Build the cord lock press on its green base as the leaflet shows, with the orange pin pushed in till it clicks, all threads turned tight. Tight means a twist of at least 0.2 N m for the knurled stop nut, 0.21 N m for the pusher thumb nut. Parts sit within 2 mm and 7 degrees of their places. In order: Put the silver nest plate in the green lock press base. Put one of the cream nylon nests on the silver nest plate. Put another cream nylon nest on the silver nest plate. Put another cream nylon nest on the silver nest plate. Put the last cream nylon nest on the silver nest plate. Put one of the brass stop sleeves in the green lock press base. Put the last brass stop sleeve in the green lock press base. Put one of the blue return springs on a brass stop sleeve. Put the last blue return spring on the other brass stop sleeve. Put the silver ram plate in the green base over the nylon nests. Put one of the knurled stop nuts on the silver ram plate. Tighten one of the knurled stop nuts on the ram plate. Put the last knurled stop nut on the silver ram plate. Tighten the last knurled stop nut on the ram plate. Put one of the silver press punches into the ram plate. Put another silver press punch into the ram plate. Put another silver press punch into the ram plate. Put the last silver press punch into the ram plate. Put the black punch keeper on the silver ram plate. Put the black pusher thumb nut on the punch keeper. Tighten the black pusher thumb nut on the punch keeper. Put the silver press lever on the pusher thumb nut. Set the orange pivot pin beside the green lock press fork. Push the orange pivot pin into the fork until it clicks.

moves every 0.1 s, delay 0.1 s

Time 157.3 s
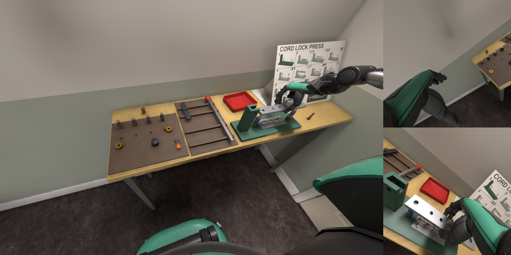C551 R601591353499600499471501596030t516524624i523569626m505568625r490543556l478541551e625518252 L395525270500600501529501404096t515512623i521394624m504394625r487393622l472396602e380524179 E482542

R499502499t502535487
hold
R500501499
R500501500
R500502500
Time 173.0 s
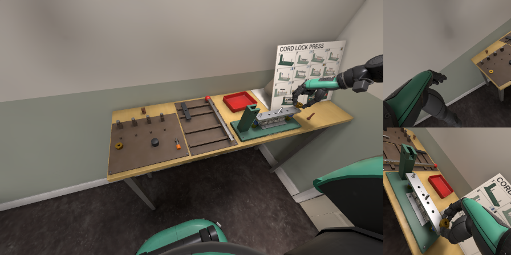C551 R623592360500600500430500572017t515529624i524561625m507562625r490543556l478542551e622529265 L395525270500600501529501404096t515512623i521394624m504394625r487393622l472396602e381524179 E482542

R500503500
R500504500
R500503500
hold
hold
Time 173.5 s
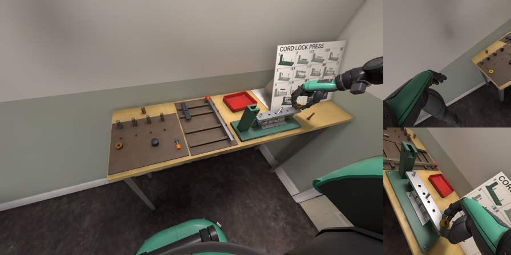C551 R623594360500600500430500572017t515529624i524561625m507562625r490543556l478542551e622530266 L395525270500600501529501404096t515512623i521394624m504394625r487393622l472396602e381524179 E482542

R500500499500501500500
R500500500500507500500
R500500500500513500500
R500499500500517500500t502516496m499492497
R500499500500518500500
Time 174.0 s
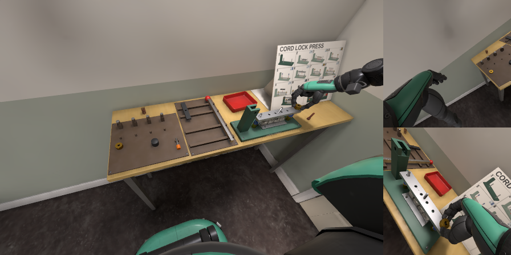C551 R623594360500600500439500580018t514529624i524561625m507562625r490543556l478542551e623528264 L395525270500600501529501404096t515512623i521394624m504394625r487393622l472396602e380524179 E482542

R500499500500518500500
R500499500500518500500
R500499500500518500500
R500499500500518500500
R500499500500518500500t503517495
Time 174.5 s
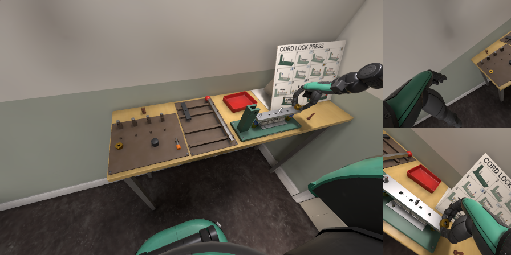C551 R623594360500600500468500595017t515529624i524561625m506562625r490543556l478542551e624522258 L395525270500600501529501404096t515512623i521394624m504394625r487393622l472396602e380524179 E482542

R500499500500519500500
R500499500500519500500
R500499500500517500500
R499499500500510500500
R499499500500504500500
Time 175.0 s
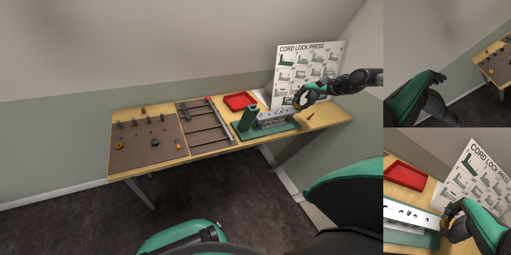C551 R623594360500600499499501600017t515529624i524561625m506562625r490543556l478542551e624517257 L395525270500600501529501404096t515512623i521394624m504394625r487393622l472396602e380524179 E482542

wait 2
Rt502513496i499494498m500494497
Rt501504499i500498499m500498499
Rt500499500i500501500m500501500
Rt500499500i500501500m500501500
Rt500499500i500502500m500502500
Rt500498500i500503500m500502500
Rt500495500i500507500m500507500r500499501l500499501
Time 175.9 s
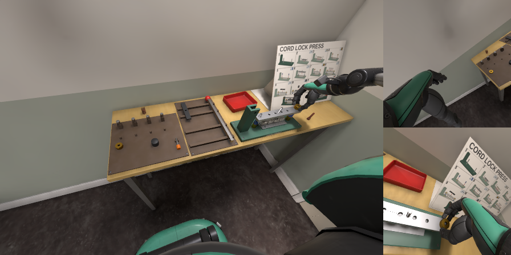C551 R623594360500600499501501600022t515526624i524563625m506564625r490543556l478542551e624517257 L395525270500600501529501404096t515512623i521394624m504394625r487393622l472396602e381524179 E482542

Rt500494500i500507500m500507500r500500503
Rt500497500r500499504l501498505
Rr500499503l501499504
Rr500498506
R500500500500496500500t500501500l500500502
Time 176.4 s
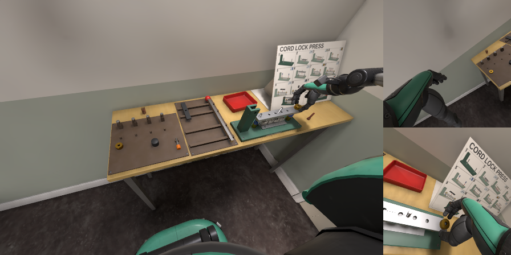C551 R623594360500600499501501600035t515521624i524571625m506571625r490542560l478540555e624517257 L395525270500600501529501404096t515512623i521394624m504394625r487393622l472396602e381524179 E482542

R500500500500491500500r500499504
R500500501500488500500l500500502
R500500501501487500500r500500501
R500501501500488500500r500500501l500500502
R501501500500490500500
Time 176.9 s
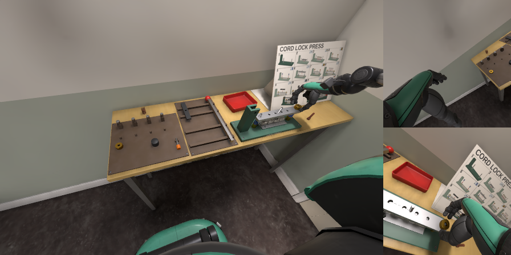C551 R623594360500600500483500599034t515522624i524571625m506571625r490540565l478539558e624519257 L395525270500600501529501404096t515512623i521394624m504394625r487393622l472396602e381524179 E482542

R500500500500493501500
R500499500500495501500l501500501
hold
R500500500500499500500
hold
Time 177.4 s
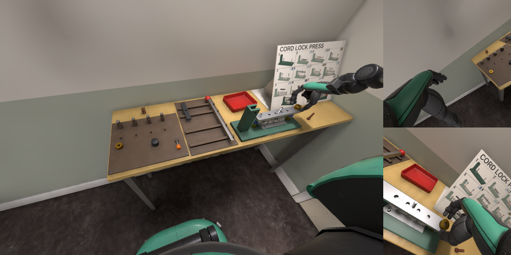C551 R623594360499600500473500596034t515522624i524571625m506571625r490540566l479539559e624521258 L395525270500600501529501404096t515512623i521394624m504394625r487393622l472396602e381524179 E482542

hold
hold
R493499503
R486499508500500499500
R486499513
R491499516t501503500
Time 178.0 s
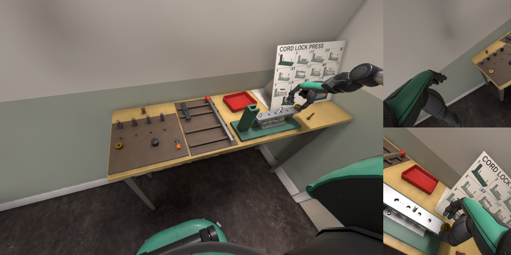C551 R620594362500600499473501596038t514518625i524571625m506571625r490540566l479539560e624522259 L395525270500600501529501404096t515512623i521394624m504394625r487393622l472396602e380524179 E482542

R498499517t501507499
R503499517t498510499
R510499513t495511499
R515500507t493508499
R517500500t491504499
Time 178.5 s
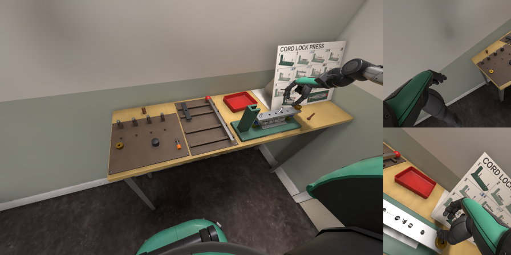C551 R621594369500600500474500596030t520526624i524571625m506571625r490540566l479539560e623528265 L395525270500600501529501404096t515512623i521394624m504394625r487393622l472396602e381524179 E482542

R514501493t493498500
R509501488t496495500
R504501485t498492501
R497501485t500490502
R491501488t503489502
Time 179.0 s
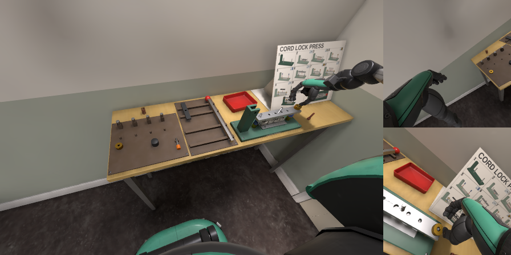C551 R625594365501600500473500596027t510529623i524571625m506571625r490540566l479539560e623526262 L395525270500600501529501404096t515512623i521394624m504394625r487393622l472396602e380524179 E482542

R486501493t505491502
R484500499t508495501
R486499507t509500501
R489499512t508505500
R495499515t506509499
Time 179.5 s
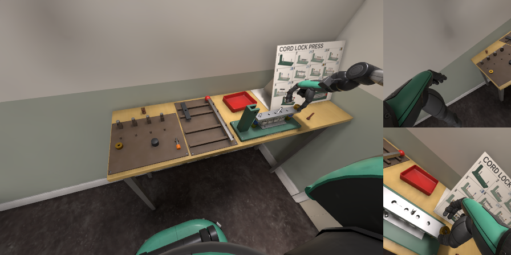C551 R619594364501600499473501596045t514511625i524571625m506571625r490540566l479539560e624523261 L395525270500600501529501404096t515512623i521394624m504394625r487393622l472396602e381524179 E482542

R502499516t502513499
R509499513t499513499
R514499507t495511499
R516500499
R514501493t492501500
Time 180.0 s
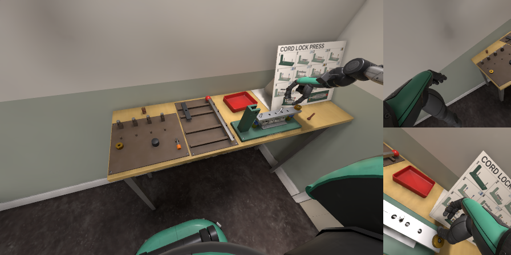C551 R622594369500600500473500596028t522528623i524571625m506571625r490540566l479539560e623528265 L395525270500600501529501404096t515512623i521394624m504394625r487393622l472396602e381524179 E482542

R510502488t492496500
R505502485t492491501
R498502485t495487502
R492502486t499483503
R487502491t504483504
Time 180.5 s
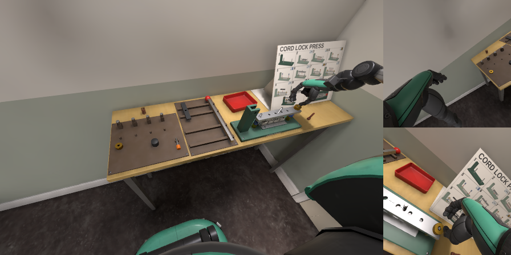C551 R624594364501600500473500596024t507532621i524571625m506571625r490540566l479539560e623524261 L395525270500600501529501404096t515512623i521394624m504394625r487393622l472396602e380524179 E482542

R483502498t508486503
R485500506t511494502
R489499512t509501501
R496499515t506506500
R503499515t502509499
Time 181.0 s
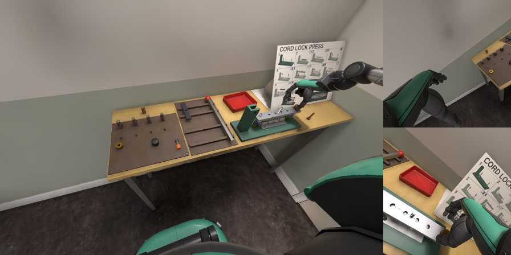C551 R619595366500600499473501596046t518510626i524571625m506571625r490540566l479539560e624524262 L395525270500600501529501404096t515512623i521394624m504394625r487393622l472396602e381524179 E482542

R509499512t499512499
R514499507t496513499
R517500500t491511499
R516501494t488505499
R512502488t489498500
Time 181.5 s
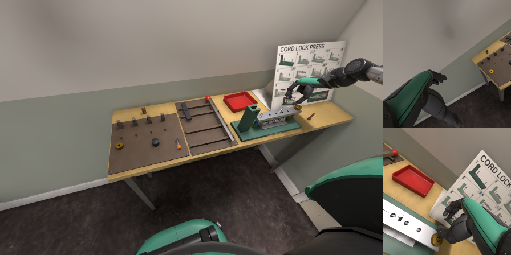C551 R623594369500600500474500596026t523530623i524571625m506571625r490540566l479539560e623528265 L395525270500600501529501404096t515512623i521394624m504394625r487393622l472396602e381524179 E482542

R506502484t490493501
R499502484t493488502
R492502486t498485503
R487502492t503484503
R484502498t507488503
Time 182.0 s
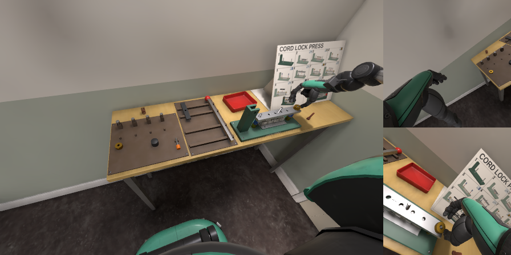C551 R623595363501600500473500596032t504524623i524571625m506571625r490540566l479539560e623523261 L395525270500600501529501404096t515512623i521394624m504394625r487393622l472396602e380524179 E482542

R485500506t510495502
R489499512t511502501
R495499515t510508500
R501499515t506513500
R508499512t500516499
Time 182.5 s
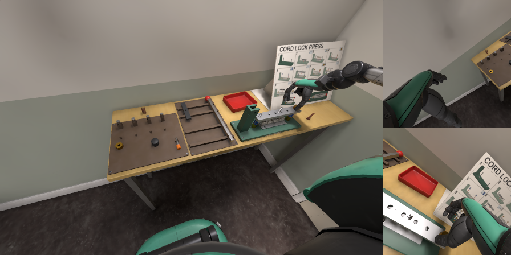C551 R619595367500600499473501596047t521509625i524571625m506571625r490540566l479539560e623525263 L395525270500600501529501404096t515512623i521394624m504394625r487393622l472396602e381524179 E482542

R514500508t497515499
R517500501t495511498
R516501494t492505499
R511501488t490500500
R506502484t488494501
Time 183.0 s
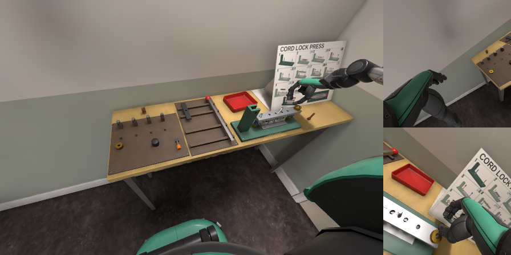C551 R624595368500600500474500596022t522534622i524571625m506571625r490540566l479539560e623528265 L395525270500600501529501404096t515512623i521394624m504394625r487393622l472396602e381524179 E482542

R499502484t489488502
R494502486t493481504
R488502490t499478505
R485503496t502476505
R484504503t507479504
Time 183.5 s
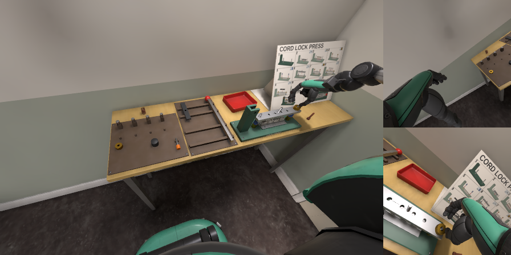C551 R622594364501600501473500596027t501529622i524571625m506571625r490540566l479539560e623522261 L395525270500600501529501404096t515512623i521394624m504394625r487393622l472396602e380524179 E482542

R488505509t511486502
R495506513t516493502
R501506514t519500502
R506506511t519507502
R509506506t516514501
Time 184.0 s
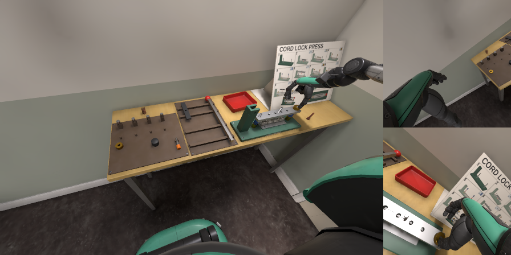C551 R620593369501600499473501596053t511503624i524571625m506571625r490540566l479539560e623526265 L395525270500600501529501404096t515512623i521394624m504394625r487393622l472396602e381524179 E482542

R510507501t512519500
R510508496t507522499
R507508491t504524498
R502509488t499523498
R498508485t497520497
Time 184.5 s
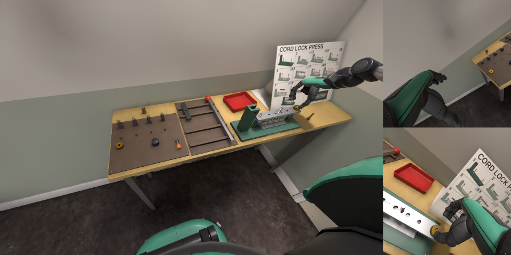C551 R625593366501600499473501596040t524516625i524571625m506571625r490540566l479539560e623526265 L395525270500600501529501404096t515512623i521394624m504394625r487393622l472396602e381524180 E482542

R495507484t498516498
R495506489t498511498
R496505495t499505499
Rt499500500
Rt500498501
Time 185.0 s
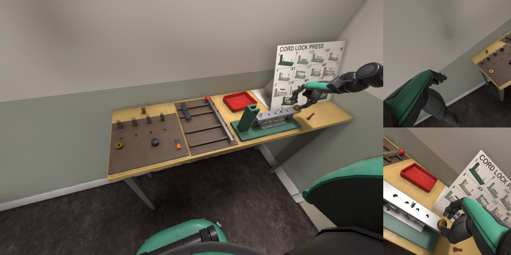C551 R624593361501600500473501596023t517533622i524571625m506571625r490540566l479539560e624519259 L395525270500600501529501404096t515512623i521394624m504394625r487393622l472396602e381524179 E482542

Rt500495502
Rt500494502
R499504499t500492502
R500499499t500490502
R500495498t500489502
Rt500489502
R500499500t500497500
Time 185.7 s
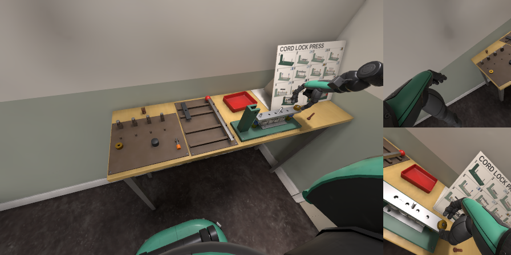C551 R623592360500600500473501596034t515522625i524571625m506571625r490540566l479539560e624519258 L395525270500600501529501404096t515512623i521394624m504394625r487393622l472396602e380524179 E482542

R500505500t500501500
R500507500
R500506500
R500503500
hold
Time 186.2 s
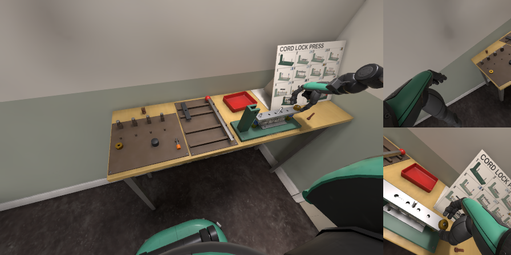C551 R623594360500600500473500596034t515522625i524571625m506571625r490540566l479539560e624519258 L395525270500600501529501404096t515512623i521394624m504394625r487393622l472396602e380524179 E482542

R500500500
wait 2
R492501504
R484502508501499500500
R482502511501493500500
R487499514500487500500t500502499
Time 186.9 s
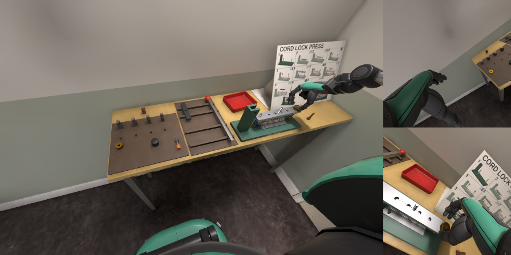C551 R620595362500600500473500596036t515520625i524571625m506571625r490540566l479539560e623520260 L395525270500600501529501404096t515512623i521394624m504394625r487393622l472396602e380524179 E482542

R493499515500483500500t499504499
R498499515500482500500t498505499
R504499511500482500500t496504499
R509500507500482500500t495502499
R511500501500482500500t497500500
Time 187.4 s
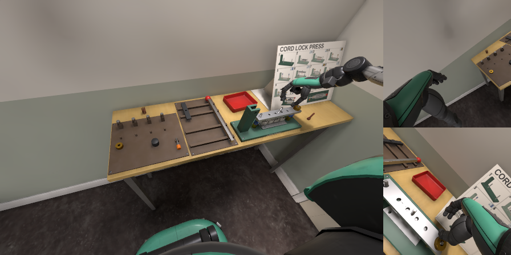C551 R617595368500600500447500585032t516524624i524571625m506572625r490540566l479539560e621532268 L395525270500600501529501404096t515512623i521394624m504394625r487393622l472396602e381524179 E482542

R511500496500482500500t498498500
R510501490500482500500t500497501
R508501485500482500500t501496501
R506501481500482500500t502496501
R506500480500484500500t504495501
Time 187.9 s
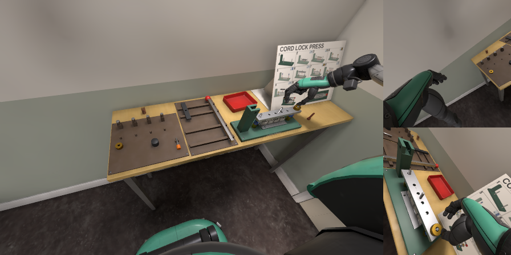C551 R622595366500600500423500563030t512526624i524571625m506572625r490540566l479539560e618538274 L395525270500600501529501404096t515512623i521394624m504394625r487393622l472396602e381524179 E482542

R503500485499490500500t505496501
Rt502499500
R500500499t500501500
R500500500
hold
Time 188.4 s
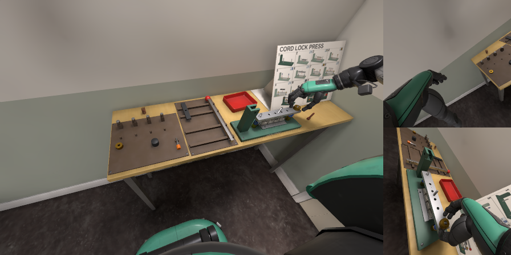C551 R624595360500600500414500551035t516521625i524571625m506572625r490540566l479539560e618538274 L395525270500600501529501404096t515512623i521394624m504394625r487393622l472396602e381524179 E482542

hold
Rt500503500i500498500m500497500
Rt500506500i500496500m500495500
Ri500496500m500495500
Rt500505500i500496500m500495500
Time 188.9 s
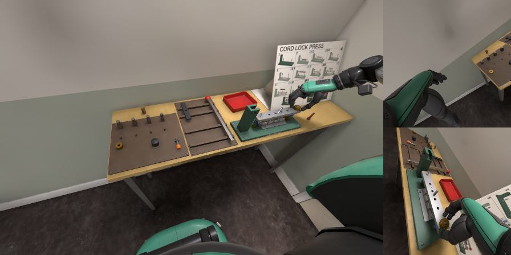C551 R624595360500600499414500551027t515526625i524568625m506568625r490540566l479539560e618537274 L395525270500600501529501404096t515512623i521394624m504394625r487393622l472396602e381524179 E482542

Rt500505500i500496500m500495500
Rt499500500i500496500m500495500
Ri500496500m500499499
Ri500495500m500500499
Rt500503499i499500500m500498499
Rt501514496i499496498m500494498r500500499l500500499
Rt502521494i498493497m500490497r500500497l500500497
Rt501521494i499491497
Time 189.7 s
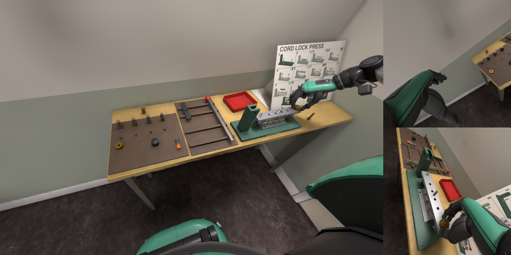C551 R623595360500600499414500551020t515528624i524562625m506563625r490540566l479539559e618537274 L395525270500600501529501404096t515512623i521394624m504394625r487393622l472396602e381524179 E482542

R500499500500501500500t501519494m499490496r500500497l501500497
R500499500500507500500t501519494r500500497
R500499500500514500500t501520494i498491497r500500497l501501498
R500499500501517500500r500500497l500500498
R500499500501518500500t502521493r500500497l500500498
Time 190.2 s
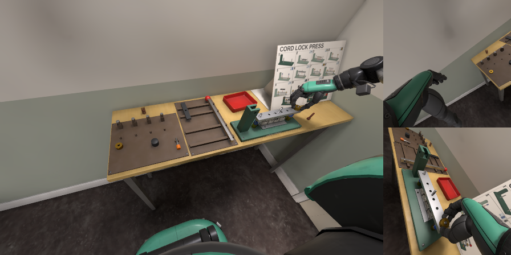C551 R624595360500600499419500559017t515529624i524562625m505561625r490540561l479540555e620535271 L395525270500600501529501404096t515512623i521394624m504394625r487393622l472396602e380524179 E482542

R500499500500518500500i498490497m500490496l500500498
R500499501500518500500r500501498l500501498
R500499501500518500500t503522493
R500499500501518500500t503524491i498489496m500489495r499501499l500501499e504488488
R500499500501517500500t503526490m500488494r499501499
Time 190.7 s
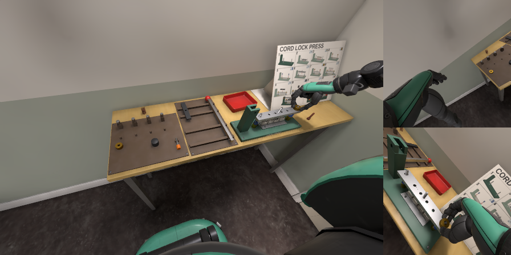C551 R624595360500600500443500582017t515530624i524561625m506561625r491541558l479541552e623525263 L395525270500600501529501404096t515512623i521394624m504394625r487393622l472396602e380524179 E482542

R500499501501517500500i497488496l500501499
R500500501500518500500t504526490r500501499
R500500501500518500500r500501499
R500500501500518500500
R501500501500518500500
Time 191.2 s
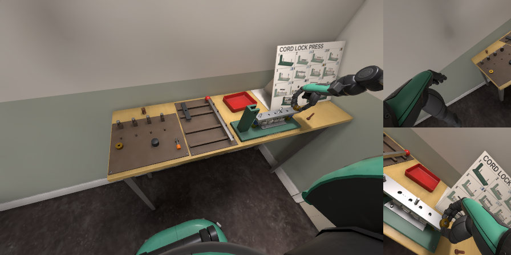C551 R624596360500600500471500596016t513530624i524561625m506562625r490542556l478542551e624519259 L395525270500600501529501404096t515512623i521394624m504394625r487393622l472396602e381524179 E482542

R501499501500518500500e495480502
R501499501500518500500
R501500501500518500500t508527490m499487494r500501500
R501499501500518500500
R501499501500518499500e490481510
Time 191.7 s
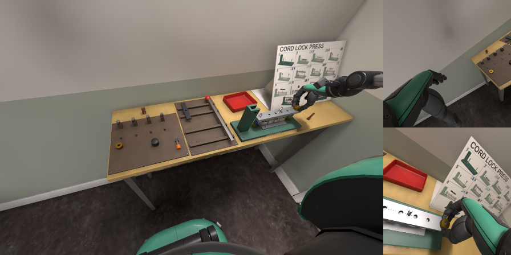C551 R623596360500600500503500600016t511530624i524560625m506562625r490542556l478542551e621510260 L395525270500600501529501404096t515512623i521394624m504394625r487393622l472396602e381524179 E482542

R501499501500518499500
R501499501500514500500t511527490
R501499501500509500500
R501499501500507500500
R501499501500507500500
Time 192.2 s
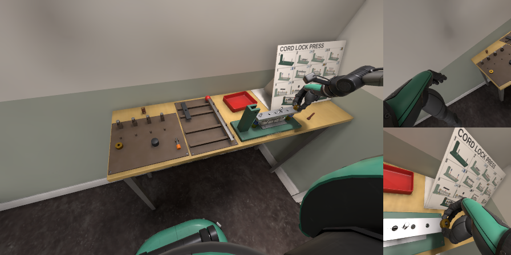C551 R623595360500600501528499596016t510530624i524560625m505562625r490543556l478542551e617503264 L395525270500600501529501404096t515512623i521394624m504394625r487393622l472396602e381524179 E482542

R501499501500507500500t513527490
R501499501500507500500
R501499500499507500500
R501499500499507500500e498498504
R500500500500499500500t514527490m500486494
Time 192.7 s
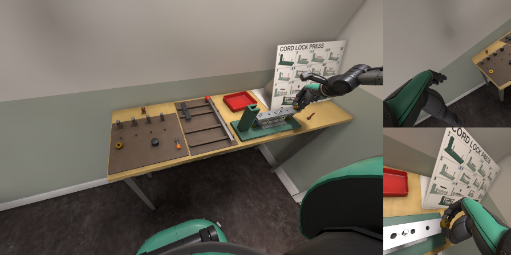C551 R623595360500600500538500592016t510530624i524559625m505562625r490543556l478542551e617502264 L395525270500600501529501404096t515512623i521394624m504394625r487393622l472396602e380524179 E482542

R500500500501496500500
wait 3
Rt509518494i498493497m501491496
Rt502504499i500498499m500498499
Rt500499500i500501500m500501500
Rt500499500i500502500m499501500
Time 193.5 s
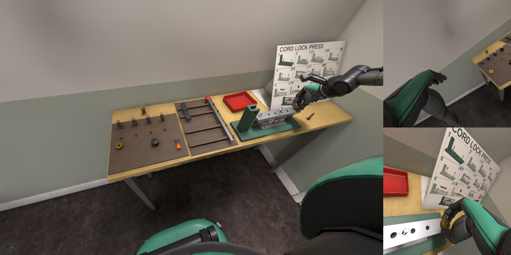C551 R623596360499600501537499593018t511528624i524560625m505563625r490543556l478542551e617502265 L395525270500600501529501404096t515512623i521394624m504394625r487393622l472396602e381524179 E482542

Rt501499500i500502500m500502500
Rt501498500i500502500m500502500
Rt502494500i500507500m500506500r500499502l500499501
Rt502493500i500509501m501507500r500500504l501497503
Rt502496500i500508501m501506500r500499504l500499504
Rr500497504l500499503
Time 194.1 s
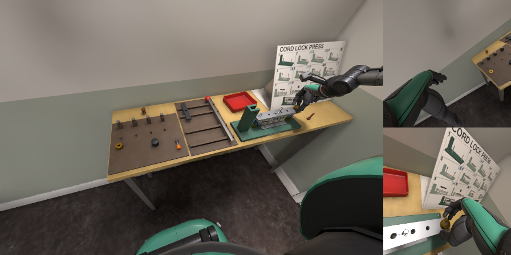C551 R623596360499600501537499593034t513521624i524570625m505570625r490542559l479540553e617502265 L395525270500600501529501404096t515512623i521394624m504394625r487393622l472396602e381524179 E482542

Rt501501500r500498504l500501504
Rr500498503l501499504
Rr500500502l501499504e503505497
Rr500500502e507512493
Rl500500501e510517490
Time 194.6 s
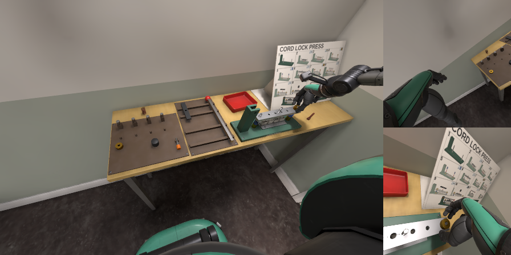C551 R623596360500600501537499593036t514521624i524572626m506572625r490540564l479539559e617502264 L395525270500600501529501404096t515512623i521394624m504394625r487393622l472396602e381523179 E482542

R501500499r500501501e510518490
Re509517491
Rr500500501e508518492
Re507517493
Re506516494
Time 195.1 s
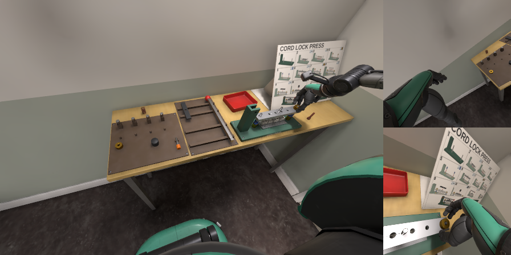C551 R623595360499600501537499593036t514521624i524572626m506572625r490540566l479539560e622511259 L395524270500600501529501404096t515512623i521394624m504394625r487393622l472396602e380524179 E482542

Re505515495
Re504514496
R500499499
R500490500
R498479499
